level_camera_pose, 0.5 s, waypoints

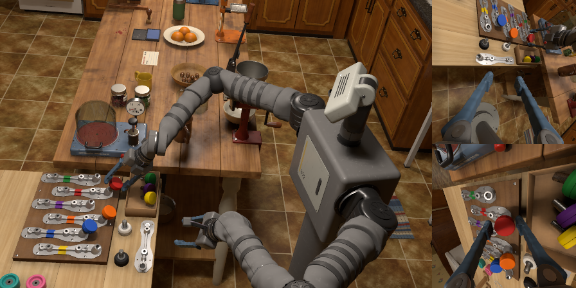R -244 1324 1306, -58 82 2, 81 57 11, 56. L 10 1224 1010, -52 70 48, 27 -40 87, 53. Camera 1346, 6 65 76, 100 -9 0
R439831576442582502581557511056 L502806503448570548527460587053

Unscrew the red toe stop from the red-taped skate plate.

R439831576446584501529520407056 L502806502
